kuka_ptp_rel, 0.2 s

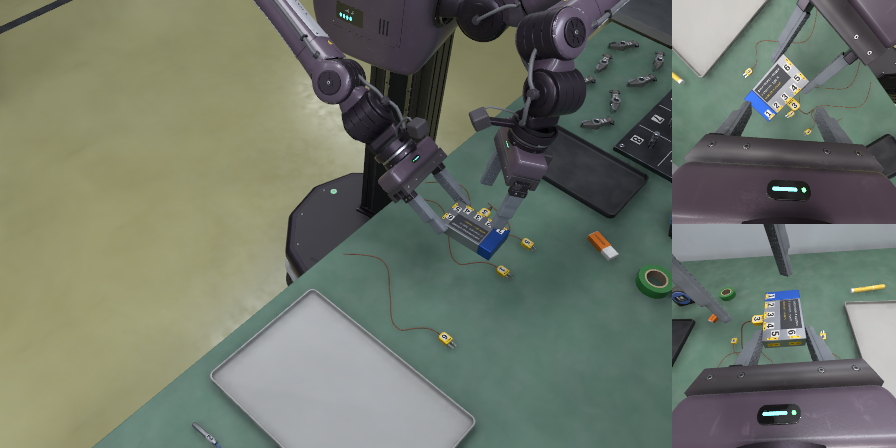R joints 116 -13 -119 78 -2 8 -58, 453 357 168, 10 85 -51, 99 -12 0, 60. L joints 8 127 0 109 -66 40 61, 428 413 213, 21 -15 -97, -84 -53 -10, 92. Torso joints 649. Camera 1217 589 1059, -55 -33 -77, -53 85 2

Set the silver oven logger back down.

R: PTP_REL {A1 0.21, A2 0.05, A3 0.15, A4 0.05, A5 -0.12, A6 0.09, A7 0.12}
R: GRIP(38.8)
L: PTP_REL {A1 -8.53, A2 5.34, A3 3.52, A4 -4.74, A5 0.33, A6 3.83, A7 -12.71}
SET_torso({t1 -1.8})
